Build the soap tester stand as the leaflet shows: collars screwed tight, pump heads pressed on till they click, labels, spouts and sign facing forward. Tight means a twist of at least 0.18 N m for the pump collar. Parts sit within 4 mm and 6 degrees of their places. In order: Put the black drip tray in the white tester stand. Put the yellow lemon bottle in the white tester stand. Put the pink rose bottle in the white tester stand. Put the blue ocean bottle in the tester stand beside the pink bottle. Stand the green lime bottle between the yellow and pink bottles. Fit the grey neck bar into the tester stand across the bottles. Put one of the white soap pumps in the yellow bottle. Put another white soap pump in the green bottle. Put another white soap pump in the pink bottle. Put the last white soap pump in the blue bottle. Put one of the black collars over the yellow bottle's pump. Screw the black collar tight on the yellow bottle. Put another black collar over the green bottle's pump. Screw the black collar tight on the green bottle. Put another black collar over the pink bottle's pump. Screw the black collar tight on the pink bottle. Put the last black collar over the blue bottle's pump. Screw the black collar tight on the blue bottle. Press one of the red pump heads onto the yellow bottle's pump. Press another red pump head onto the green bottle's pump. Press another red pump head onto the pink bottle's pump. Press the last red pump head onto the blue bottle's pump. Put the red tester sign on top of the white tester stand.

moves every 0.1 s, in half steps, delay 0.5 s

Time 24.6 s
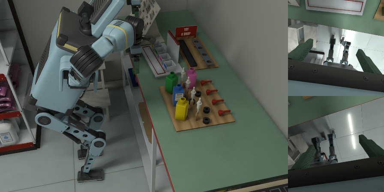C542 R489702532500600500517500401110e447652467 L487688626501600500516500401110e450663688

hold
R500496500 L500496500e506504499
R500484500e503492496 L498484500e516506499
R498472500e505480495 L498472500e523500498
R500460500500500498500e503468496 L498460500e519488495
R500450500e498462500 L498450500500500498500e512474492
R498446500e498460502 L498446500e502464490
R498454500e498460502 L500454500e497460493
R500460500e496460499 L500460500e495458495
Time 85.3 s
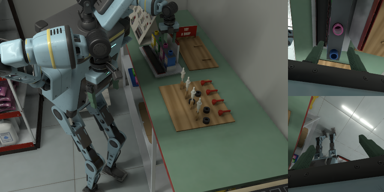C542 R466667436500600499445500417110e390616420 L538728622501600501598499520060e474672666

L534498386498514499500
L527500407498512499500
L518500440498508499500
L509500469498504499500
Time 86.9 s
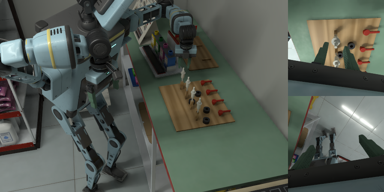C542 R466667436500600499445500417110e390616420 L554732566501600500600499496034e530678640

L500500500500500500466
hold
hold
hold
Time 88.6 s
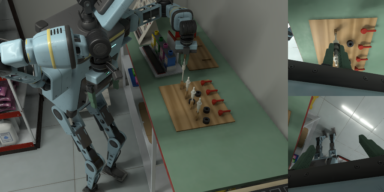C542 R466667436500600499445500417110e390616420 L554721567501600500600499496012e530676640

L462500618e379500556
L461502620e363476549
L462500618e356454536
L462500618e354436518
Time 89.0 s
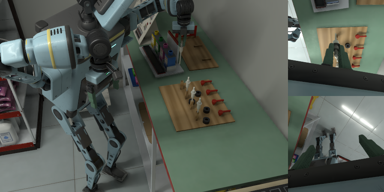C542 R466667436500600499445500417110e390616420 L549703583501600499600498496012e519673650

L464498619e367438502
L465498617
L464500619
L464500619
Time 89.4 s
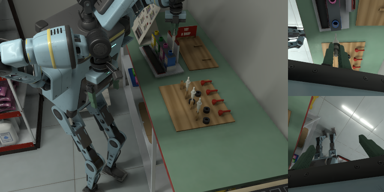C542 R466667436500600500445500417110e390616420 L541702609501600500600499496012e491672663

L462500618e441512491
L464500613e456514492
L468502604e468510493
L475502583e480506496
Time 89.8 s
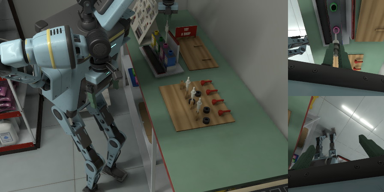C542 R466668436500600500445500417110e390616420 L533701635501600500600499496012e463662665

L484502554
L493500527
L498500510
hold
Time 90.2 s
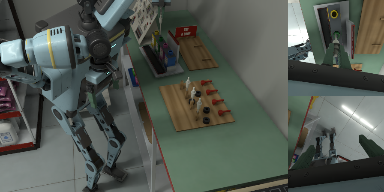C542 R466667436500600500445500417110e390616420 L525701661501600500600499496012e449664663

hold
hold
hold
L501508503501500498500
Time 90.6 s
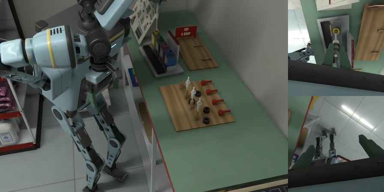C542 R466667436500600499445500417110e390616420 L521702674501600500600499496012e447665662

L501518503499500497500
L499532502
L499548502
L500562500
L500572500
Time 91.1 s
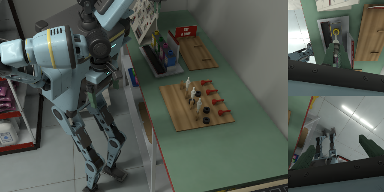C542 R466667436500600499445500417110e390616420 L521702675501600501600499495012e447665662

L500576500e496534500
L500574500e496534500
L501566498e496526500
L500554500e500520500
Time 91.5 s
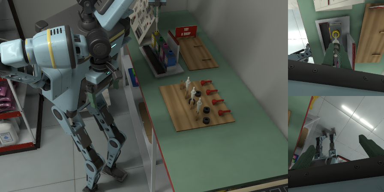C542 R466667436500600499445500417110e390616420 L521710675502600500600498495012e445668662

L500538500
L500522500
L498508499
L498502499
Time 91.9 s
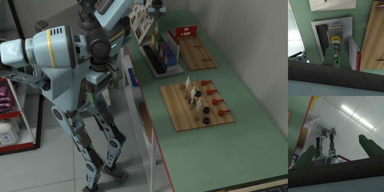C542 R466667436500600499445500417110e390616420 L521727675502600500600498496012e444674662

L500500500
hold
L500500500500500500521
hold
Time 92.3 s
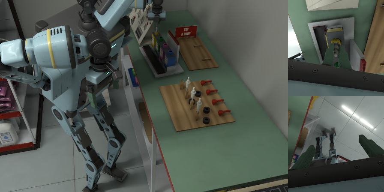C542 R466667436500600499445500417110e390616420 L522734675502600500600498496012e444677662

hold
hold
L500498500
L501488498
L503478493
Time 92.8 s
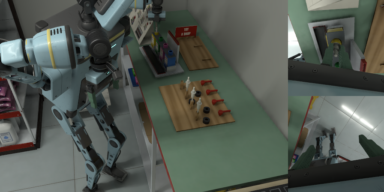C542 R466667436500600499445500417110e390616420 L521734675502600500600498496022e444677662

L510470472500502500500
L517468444
L524480415500504500500e521496507
L533492393500504500500e535502510
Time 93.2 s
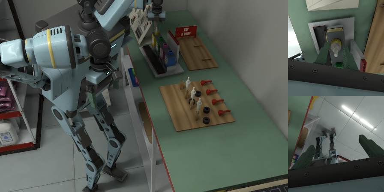C542 R466667436500600499445500417110e390616420 L521733675502600500600498496033e444677662

L538498382500504500500e551502512
L537500379499506502500e564500513
L535500378e575498512
L536500376500504500500e589498509
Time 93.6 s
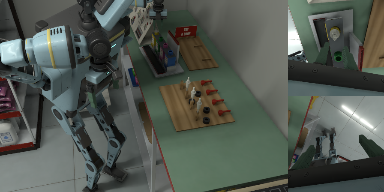C542 R466667436500600499445500417110e390616420 L524727666502600501600498494033e445675662

L538500377500506500500e604500504
L538500377e616500496
L537500379497504501500e623500486
L537500379497506501500e631502472
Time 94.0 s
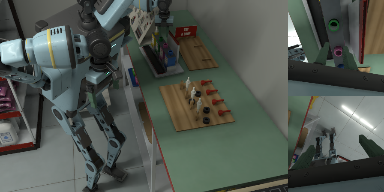C542 R466667436500600499445500417110e390616420 L532727640502600501600499491033e455675665

L538500377500506500500e636502459
L538500377e635506445
L537500379498504499500
L537500379498506499500
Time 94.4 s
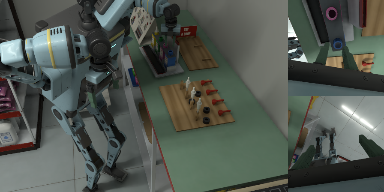C542 R466667436500600499445500417110e390616420 L539727613501600501599499487033e478674665

L535502378500506500500
L535500378
L534500386498504499500
L531500398498504499500
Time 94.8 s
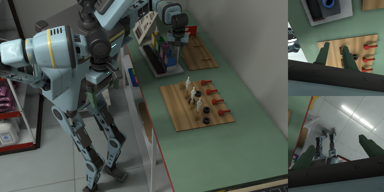C542 R466667436500600499445500417110e390616420 L547727586501600500599499484033e508675656

L522500427499504497500e542496435
L513500458
L505498483
L502500496
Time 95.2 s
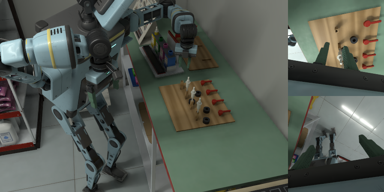C542 R466667436500600499445500417110e390616420 L555727559500600500598500480033e533676637

hold
hold
L500510500
L497522501
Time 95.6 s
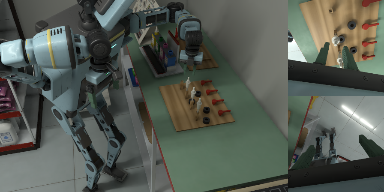C542 R466667436500600499445500417110e391616420 L559727545501600500598499478033e543676622

L497540501
L499552502
L499544502
L500528500
L500514500
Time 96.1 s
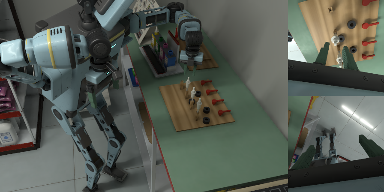C542 R466667436500600499445500417110e390616420 L559728545501600499598499478033e543677621

hold
L500500500
hold
hold
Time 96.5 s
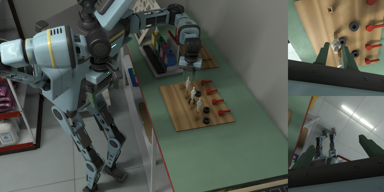C542 R466667436500600499445500417110e390616420 L559737545501600499598499478033e543680621

hold
L500500500501500503466
hold
L500500500500500500500
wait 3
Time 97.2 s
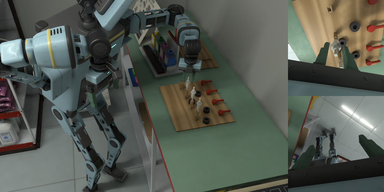C542 R466667436500600499445500417110e390616420 L559739545501600499598499478033e543680621

L500490500
L500472500
L501446498
L501418498
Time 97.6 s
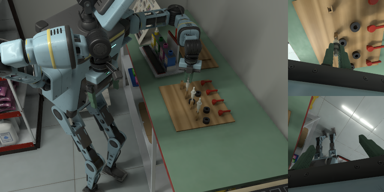C542 R466667436500600499445500417110e390616420 L559739545500600500598500478013e543680621

L499398508e498464506
L492392525e490462520
L483398551e478472538
L477412581e461482562
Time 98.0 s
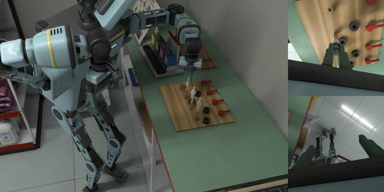C542 R466667436500600499445500417110e390616420 L559735545500600499598499478013e543680621

L471438603e444492578
L465468616
L466490620
L466500620
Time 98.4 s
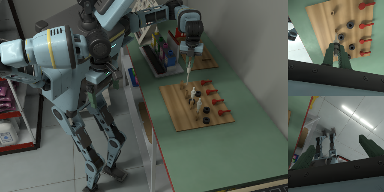C542 R466667436500600499445500417110e390616420 L558713549501600499598499478013e542673623

L464500619
L464502619499500502500
L466502620
L466502620e372494549
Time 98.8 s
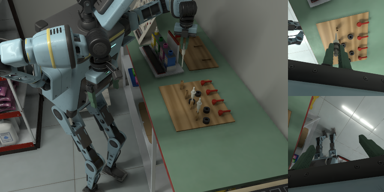C542 R466667436500600499445500417110e390616420 L551701572501600499598499478013e530671639

L465502622e358466539
L464498619e356446525
L464496619e365440507
L466498618e386464498
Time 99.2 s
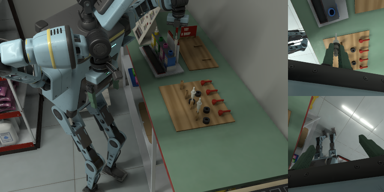C542 R466667436500600500445500417110e390616420 L544701598501600499598499478013e507675657

L468500614501500498500e414496495
L470502604e435510495
L476502583e457508495
L484500554e476504495
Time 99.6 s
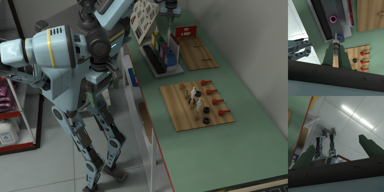C542 R466667436500600499445500417110e390616420 L536701625500600500598500478013e477669665

L493500527
L498500510
hold
hold
